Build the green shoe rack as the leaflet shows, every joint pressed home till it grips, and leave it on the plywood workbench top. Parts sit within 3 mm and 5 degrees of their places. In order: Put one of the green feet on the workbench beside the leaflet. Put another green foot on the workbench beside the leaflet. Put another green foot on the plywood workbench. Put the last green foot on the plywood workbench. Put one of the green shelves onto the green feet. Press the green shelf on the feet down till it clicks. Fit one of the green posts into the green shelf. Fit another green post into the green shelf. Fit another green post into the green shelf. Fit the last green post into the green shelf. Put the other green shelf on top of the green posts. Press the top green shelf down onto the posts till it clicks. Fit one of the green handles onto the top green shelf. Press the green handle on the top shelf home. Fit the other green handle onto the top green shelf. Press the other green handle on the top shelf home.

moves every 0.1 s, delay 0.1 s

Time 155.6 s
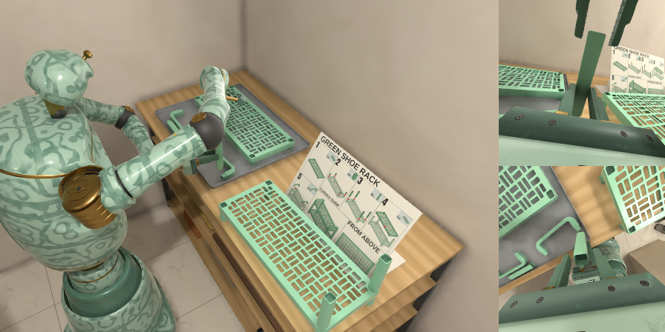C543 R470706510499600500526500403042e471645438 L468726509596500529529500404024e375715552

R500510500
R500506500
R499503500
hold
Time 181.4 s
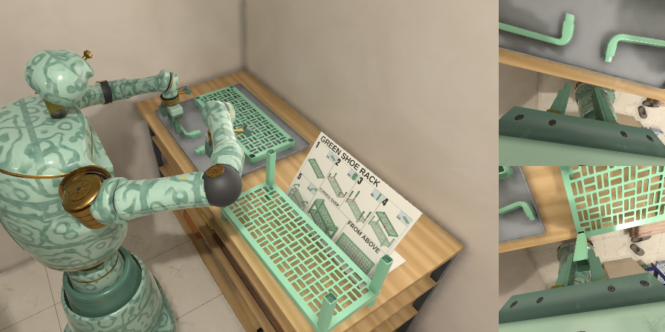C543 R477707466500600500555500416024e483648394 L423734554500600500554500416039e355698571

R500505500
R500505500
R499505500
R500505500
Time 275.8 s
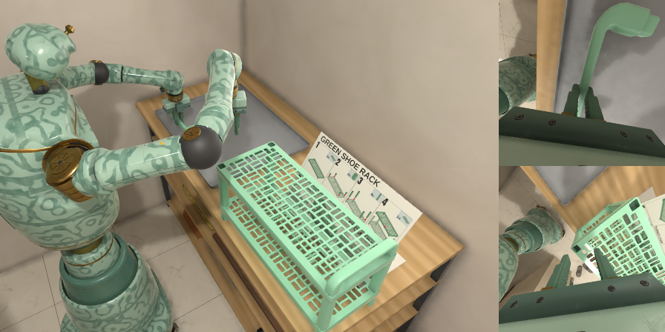C543 R481674477500600499599501513045e472629404 L419752592499600500586501552012e349682581

R490486548501493500500 L506474492503518499500
R490486548501493499500 L509479489504524499500
R490486547501493499500 L511482486506528498500
R491487544501494499500 L511484485506531497500
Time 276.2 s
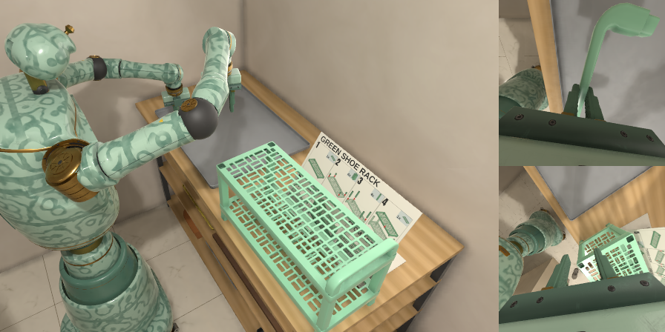C543 R477668498500600499597501523045e469626425 L422742588502600505597497525012e348678582

R492489539501495499500 L511484486506531497500
R494491529501496500500 L512484486507531497500
R496494518500497500500 L513483485508531497500
L513483484508530497500
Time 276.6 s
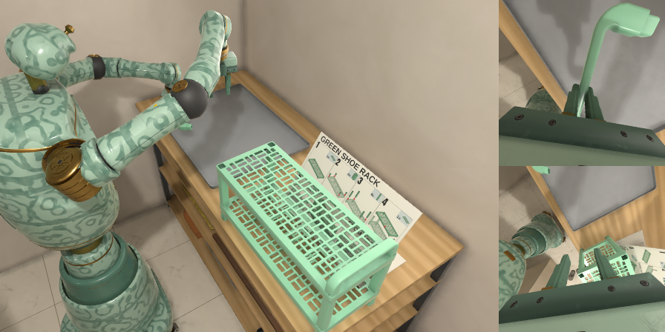C543 R474664513499600500596501530045e462624442 L427735582511599513597492477012e348677583

R500499502501500499500 L513483484509530496500
R500499500 L513483484509530496500
L513483484509529496500
L514482484510529495500
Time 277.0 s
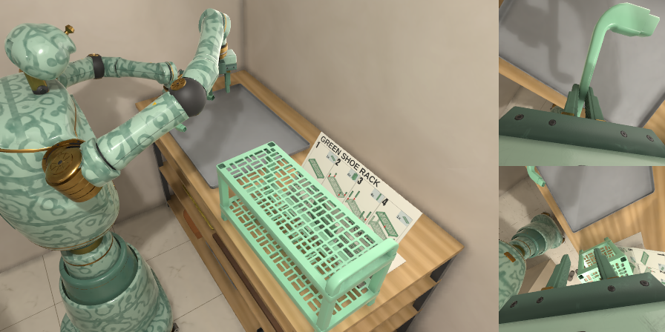C543 R473663514500600500595500530045e461624444 L433728576524596518577493436012e349677583

L514482483511529494500
L514481483512528494500
L514481483513528494500
L515480482514528493500
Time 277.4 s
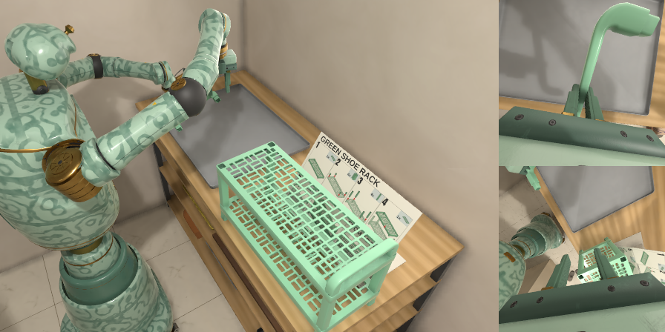C543 R473663514500600500595500530045e461624444 L439720569540589520543501410012e349677583

L515480481515527492500
L516479481516526492500
L516479481517525491500
L516478481519523490500
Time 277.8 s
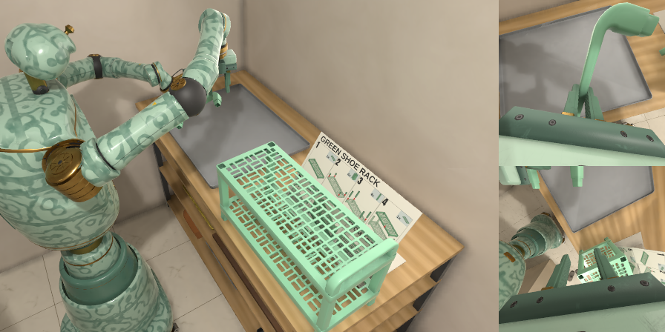C543 R473663514500600500595500530045e461624444 L446711561558579520505521402012e349677583

L516477480520522490500
L516476479521521489500
L516476479521520489500e506498499
L517475479523517488500e509498498
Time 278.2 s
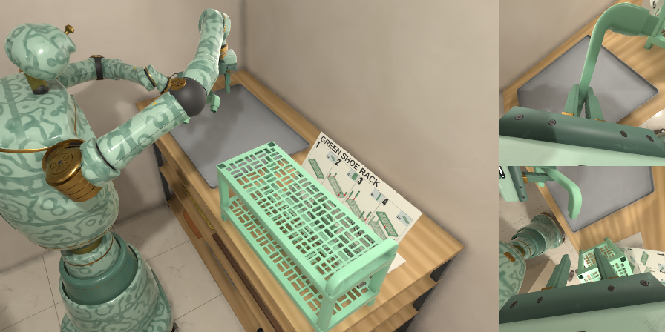C543 R473663514500600500595500530045e461624444 L453702552576562520481550416012e351677582

L517474479525515488500
L517473478526512488500
L517473477526510487500
L517471477528507487500
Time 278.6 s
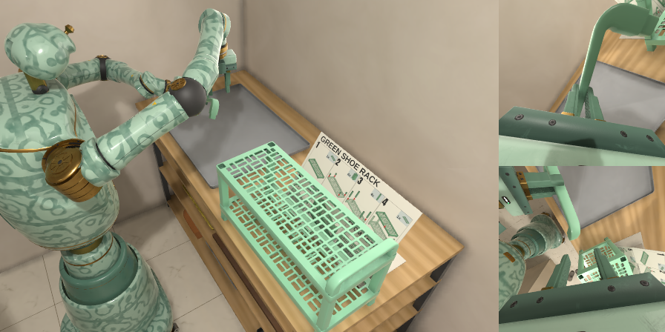C543 R473663514500600500595500530045e461624444 L461691543589540522477581445012e357677580

L516471478528503488500
L515472479527500489500
L514475481525499489500
L510481485519499492500
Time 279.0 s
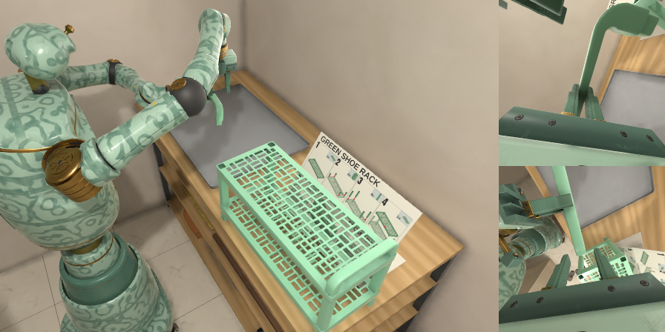C543 R473663514500600500595500530045e461624444 L467679534595513529491598484012e368678575

L506488491512499495500e513496494
L502494496
L500498499501500499500
hold
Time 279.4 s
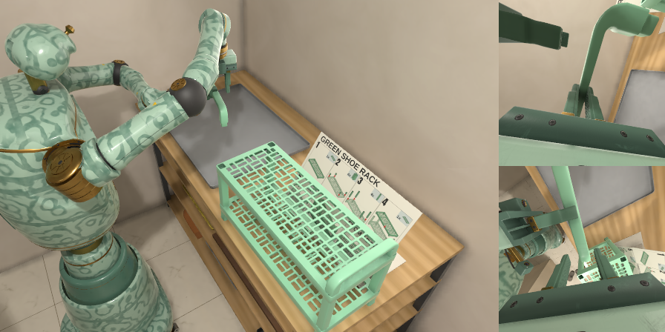C543 R473663514500600500595500530045e461624444 L470674531595502531498600499012e374678572

hold
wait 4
R499503500
R499506500500499501500
R500510500499499502500
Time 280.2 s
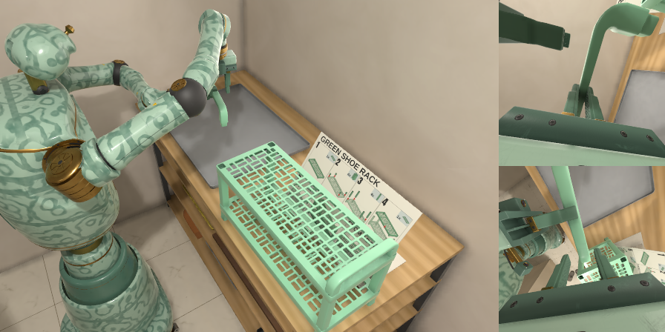C543 R473664514500600500595500530045e461624444 L470674531595502531498600499012e374678572

R500513501499499502500
R499515501
R498516500500499500500
R499515499
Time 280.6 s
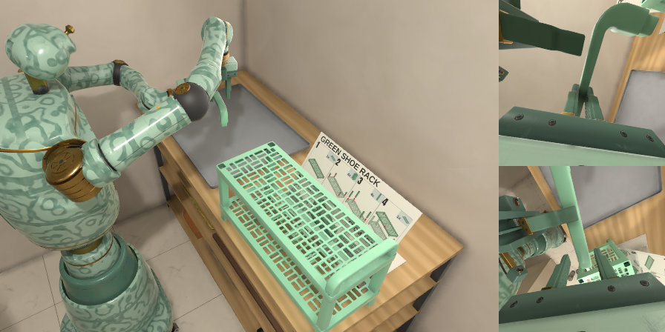C543 R473670515498600499595502532045e462628445 L470675531595502531498600499012e374678572

R499515500
R499512500
R499509500
hold
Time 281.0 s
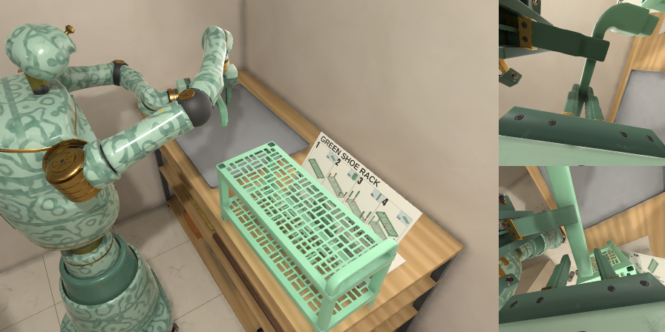C543 R473676515498600499595502532045e464632444 L470674531595502531498600499012e374678572

hold
R500499499
R500499499500500500460
R500500499500500500460
R499500500500500500460
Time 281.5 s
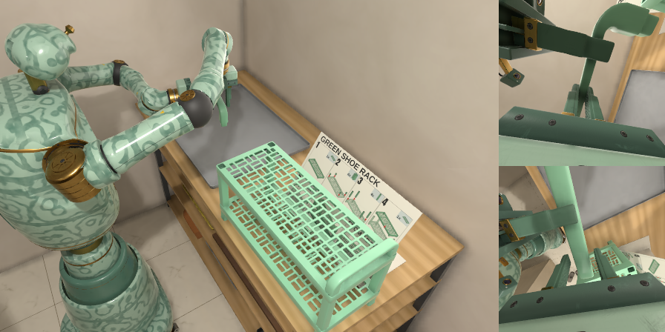C543 R473677514498600499595502532045e464632444 L470674531595502531498600499012e374678572

R499499500500500500490
R499499500500500500490
R499499500500500500490 L500499499
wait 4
L500500499500500500519
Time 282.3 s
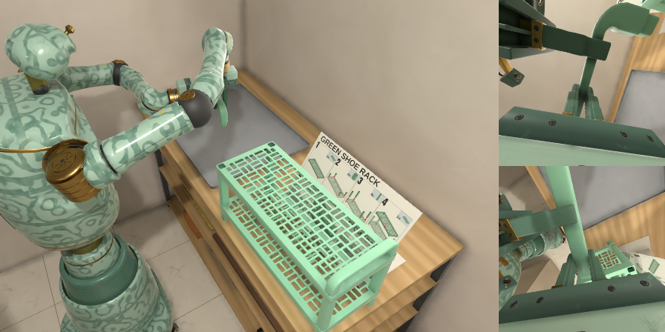C543 R473677514498600499595502532024e464632444 L470674531595502531498600499012e374678572

hold
hold
hold
L497499499
R500499499 L493499498
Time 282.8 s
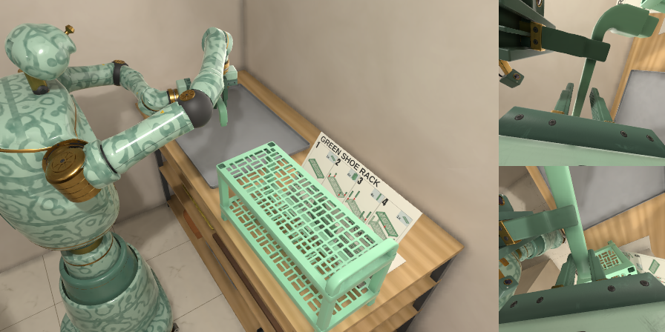C543 R473677515498600499595502532024e464632444 L470675530595502531498600499031e374678572

L487499496
R500498499500501500500 L480500493
R500498495500504500500 L476500494499500501500
R502499489500510500500 L474501496496501503500
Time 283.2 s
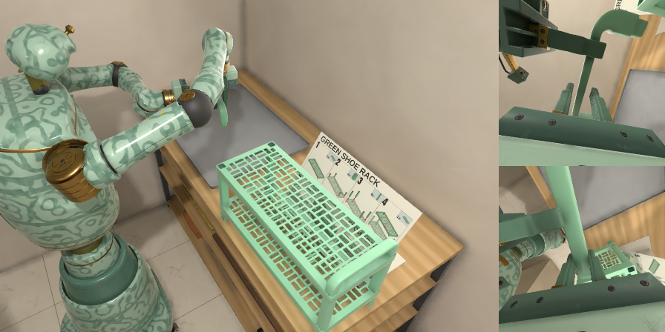C543 R473677514498600499595503532024e464632444 L465675529595503531498600499031e372680572

R504501480500517499500 L475504502491501507500e484499509
R506504473500524499500 L477508510485502512500
R508505468500528500500 L478510516481501517508
R508506466500530500500 L479511520478498519500
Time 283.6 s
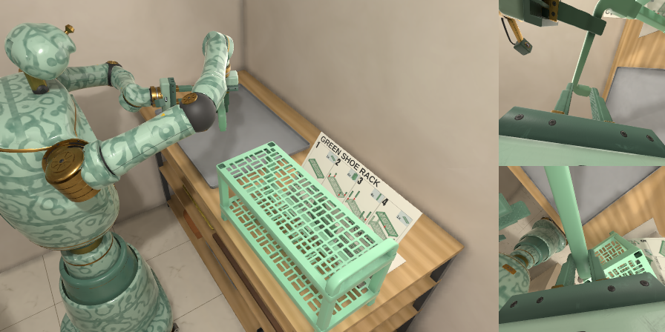C543 R475678507499600500600501508024e467630435 L454676530595516528487598486031e365680576

R508506465499531500500 L480510521477494520500
R509505464499532500500 L479510521478489520500e491481510
R509505464500531500500 L479510521480486519500e495478508
R509506465500531500500 L479509521481483519500
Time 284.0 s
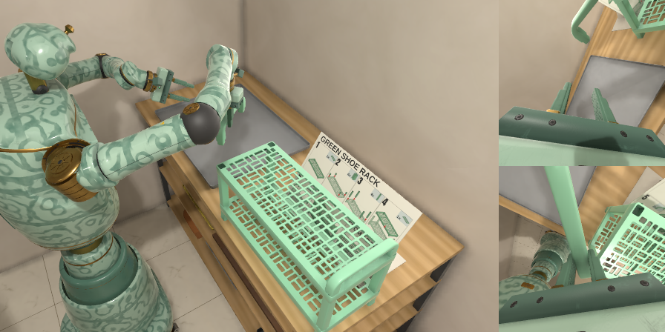C543 R479680492499600500593501462024e470627420 L445681539583550524464581454039e357674581

R508505466499530500500 L480508521481480518500
R507505469499528500500 L480508521482478516500
R506504475499523500500 L480507520484476515500
R504502482500516500500 L480506519485475514500
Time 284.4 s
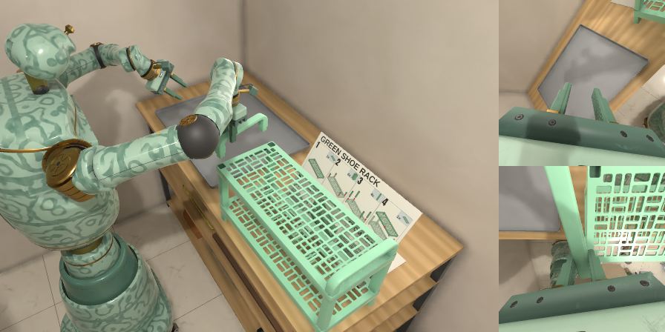C543 R483683478500600500567500426024e471625406 L437685548560576525463554424039e355665584

R502501489500509500500 L481506518485474513500
L482506518486474513500
L482505517486473512500
L482505516487473510500
